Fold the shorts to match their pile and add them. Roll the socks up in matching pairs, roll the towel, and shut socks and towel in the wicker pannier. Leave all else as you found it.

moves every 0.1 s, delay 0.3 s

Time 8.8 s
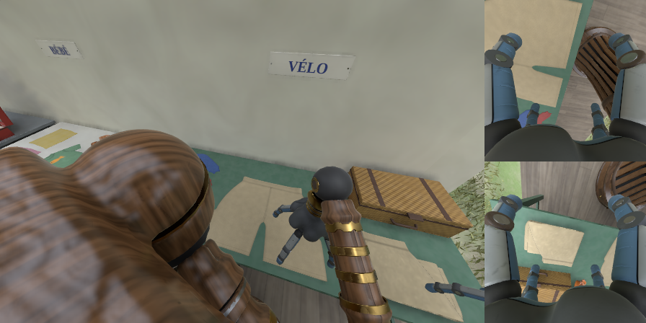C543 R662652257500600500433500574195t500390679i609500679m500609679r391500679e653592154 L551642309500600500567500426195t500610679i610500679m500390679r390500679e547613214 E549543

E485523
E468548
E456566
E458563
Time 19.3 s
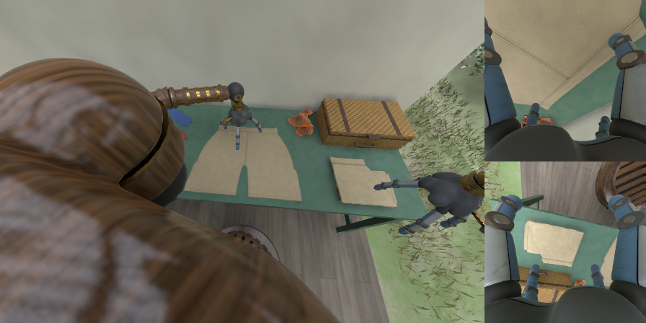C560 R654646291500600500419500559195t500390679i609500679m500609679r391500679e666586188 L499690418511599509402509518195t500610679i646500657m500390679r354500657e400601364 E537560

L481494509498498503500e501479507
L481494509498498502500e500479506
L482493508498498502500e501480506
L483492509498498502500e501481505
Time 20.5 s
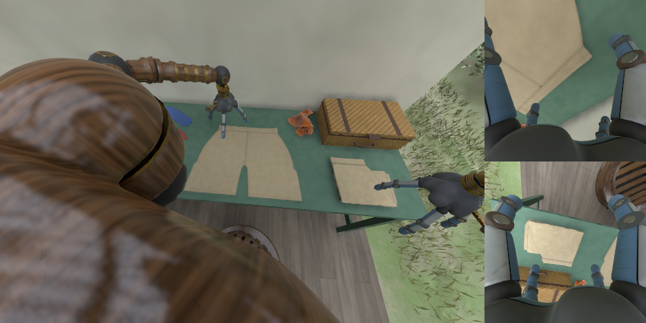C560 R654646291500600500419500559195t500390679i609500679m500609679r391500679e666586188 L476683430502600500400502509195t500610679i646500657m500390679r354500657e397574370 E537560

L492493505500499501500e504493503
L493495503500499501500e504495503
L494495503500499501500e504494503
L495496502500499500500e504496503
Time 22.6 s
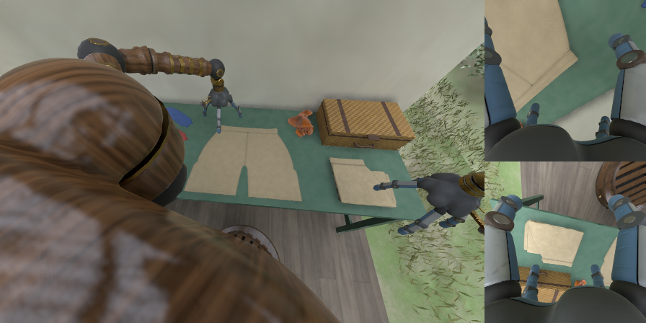C560 R654647291500600500419500559195t500390679i610500679m500609679r390500679e666586188 L469679434500600500400500505195t500610679i646500657m500390679r354500657e397566370 E537560

Ri515500489r485500489
Ri509500493r491500493
hold
hold
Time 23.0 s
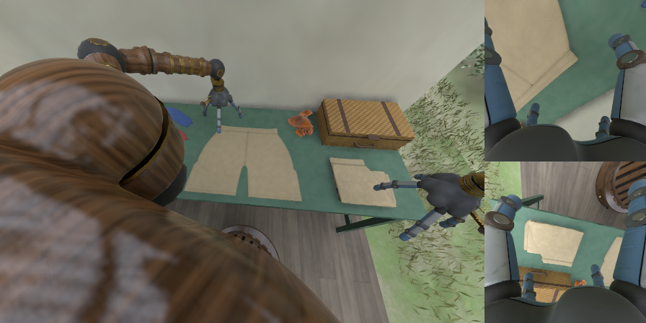C560 R654647291500600500419500559195t500390679i637500665m500609679r363500665e666586188 L469679434500600500400500505195t500610679i646500657m500390679r354500657e397566370 E537560

R481502511500499500500t500505500m500495500 L500500499t500494500m500506500
R462504524500497500500t500511500m500489500 L500501499t500489500m500511500
R454505530500496500500t500512500m500489500 L500503499t500488500m500512500
R454504529500496500500t500509500m500489500 L500503499t500491500m500511500
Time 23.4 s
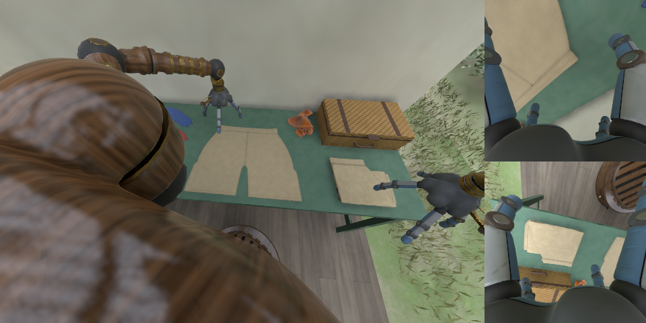C560 R654647291500600500419500559195t500390679i646500658m500609679r354500658e666586188 L469679434500600500400500505195t500610679i646500657m500390679r354500657e397566370 E537560

R454504527500496500500t500506500m500489500e502503544 L500502499t500494500m500511500
R454505525501496500500t500505500m500489500 L500501498t500495500m500511500e503501502
R455505524501496500500t500505500m500489500 L500501498t500495500m500511500e503500502
R455505524501496501500t500507500m500489500 L500501498500501500500t500493500m500511500
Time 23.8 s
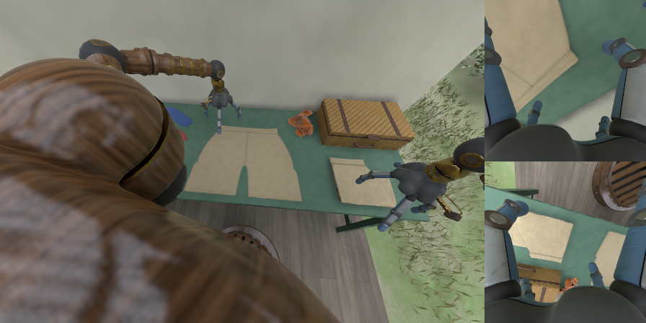C560 R636649303500600500416500555174t500403679i646500658m500597679r354500658e667590204 L469680434500600500400500505173t500596679i646500657m500404679r354500657e398567370 E537560

R454506523500497501500t500508500m500489500 L501502498t500492500m500511500
R454506522500497500500t500508500m500489500 L501502499t500492500m500512500
R454506520501496500500t500508500m500489500e487505544 L500503498t500492500m500512500
R454506519501496501500t500508500m500489500e486504542 L500502498t500492500m500512500
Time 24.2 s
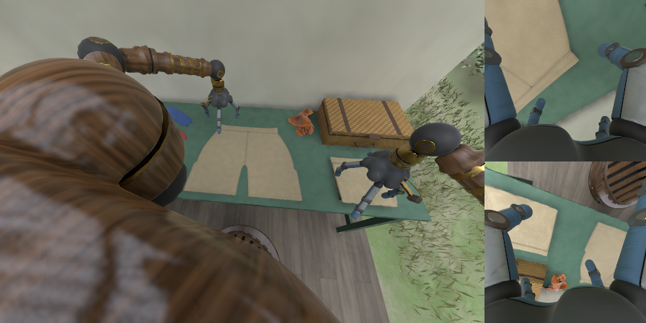C560 R616649314500600500413500550153t500410679i646500658m500583679r354500658e666590223 L469680434500600500400500505153t500589679i646500657m500417679r354500657e398565370 E537560

R453506517501496501500t500508500m500488500 L500502498501501500500t500492500m500512500
R453507516501496500500t500508500m500488500 L501502498t500492500m500512500
R454507515500496500500t500508500m500488500 L501502498t500492500m500512500
R454507513500496501500t500510500m500487500 L500502498t500490500m500512500
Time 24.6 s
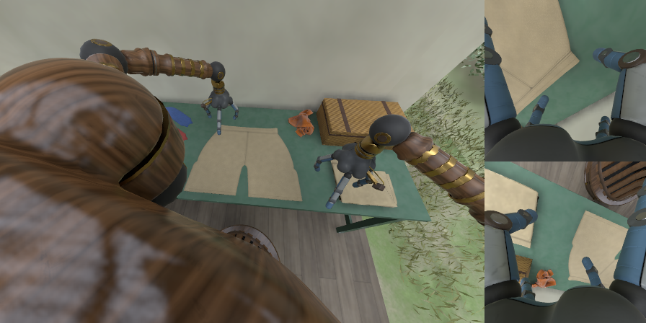C560 R598653322501600500411501546133t500419679i646500658m500572679r354500658e660593242 L469682433500600499400500506131t500580679i646500657m500429679r354500657e398567370 E537560

R453506511501497501500t500511500m500487500e477505537 L500502499t500489500m500513500
R452507509501497500500t500512500m500487500e476504536 L500501499t500488500m500513500
R452507507501496500500t500512500m500487500e473506535 L501502498t500488500m500513500
R452507506501496501500t500513500m500494500e472506533 L501502498t500487500m500506500
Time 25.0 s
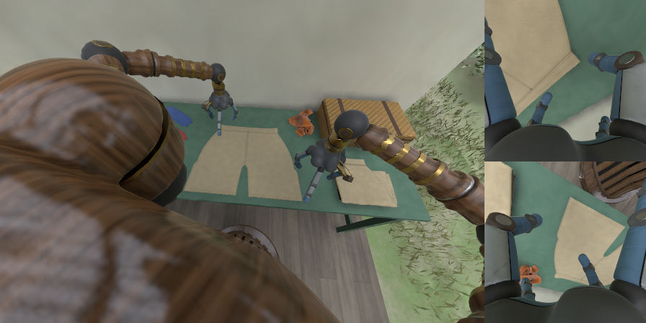C560 R575656330500600499408501540105t500431679i646500658m500556679r354500658e651596260 L470684433500600500400500507104t500568679i646500657m500445679r354500657e398568370 E537560

R452507504501496501500t500513499m500494499 L501502498t500487500m500505500
R452507502501496501500t500513499 L500502498500501500500t500487500
R451507501500496500500t500502499 L500502498t500497499m500505499
R450508501500495500500t500505498i498500501m500489496r502500501 L501502498t500492496i496500503m500515494r504500503
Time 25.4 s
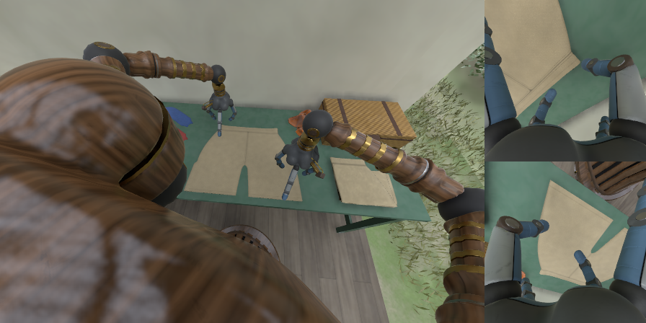C560 R554660333501600500406501535075t500447679i646500658m500541679r354500658e639598275 L470685433500600500400500507074t500553679i646500657m500459679r354500657e399569370 E537560

R450508501501495501500t500501500i500500499m500499500r501500500 L501502498t500495500i499500500m500501500r501500500
R450507501501495501500t500503501i501500499r499500499e463503526 L501502498t500493499i499500501m500506498r501500501
R450507501501495501500t500502501e460501526 L501501498t500490497i495500504m500511495r505500504
R449508501501496500500t500503501e459504523 L501502498t500500501i502500499m500495502r498500499
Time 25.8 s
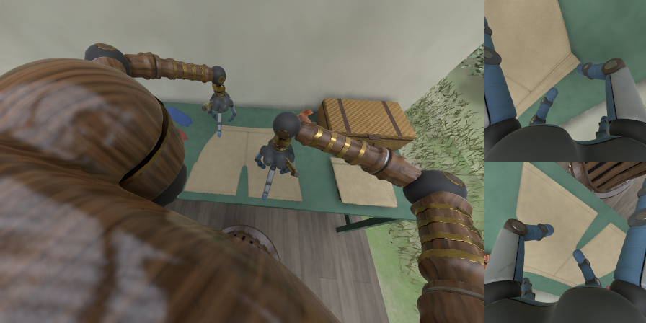C560 R535663334501600499405501530063t500456678i646500658m500538679r354500658e624601288 L470686433500600500400500508061t500543679i646500657m500463679r354500657e399570370 E537560

R449509500501496501500t500504499i498500502m500494498r501500501e457504521 L500502498t500503502m500491503
R450509500500495501500t500511496i493500506m500483494r507500506 L500502498
R450509500500495501500t500501500i499500500m500501501r501500500 L501502499
R450510499501496501500i502500499r499500499 L501502499
